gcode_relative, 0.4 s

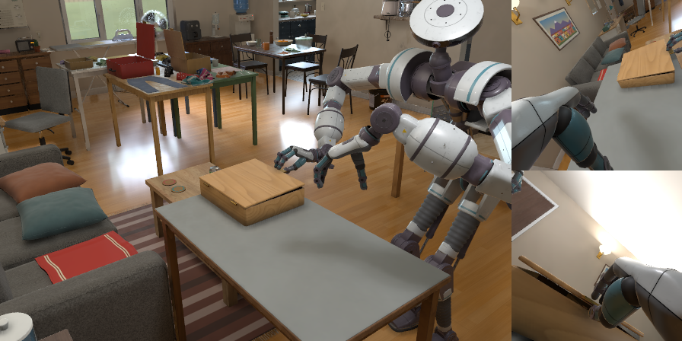R 585 -397 104, 87 3 -50, 50 3 87, 12, tips 21 42 153, 30 75 154, 6 75 155. L 678 208 304, 1 1 -100, -78 63 0, 112, tips 21 8 153, 30 -124 155, 6 -124 154. Base. Camera 1440 1294 915, -36 -84 -40, -91 41 -3

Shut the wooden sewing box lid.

T1 G91 G1 X-0.5 Y-0.2 Z-10.5 A0.5 B-1.4 C-0.4 S11.8
T2 G91 G1 X0.0 Y0.0 Z0.0 A0.0 B0.0 C0.0 S112.1
